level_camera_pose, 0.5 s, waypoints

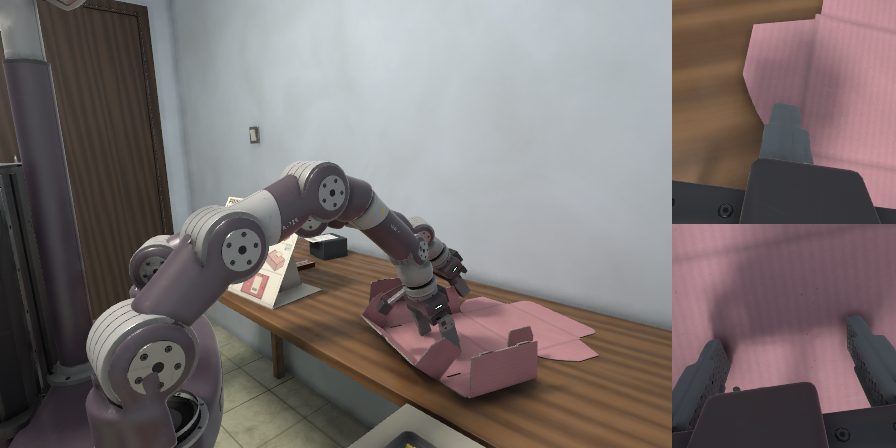R 210 427 792, 32 94 13, 38 0 -93, 94. L 320 390 975, 59 77 25, 38 0 -92, 0. Base. Camera 446, -1 20 98, 100 3 0
R552607448532594513538500407094 L580597494559577525538500408000 B500500500

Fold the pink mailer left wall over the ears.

R552609448531594513538500408094 L580597492559577523536500407000
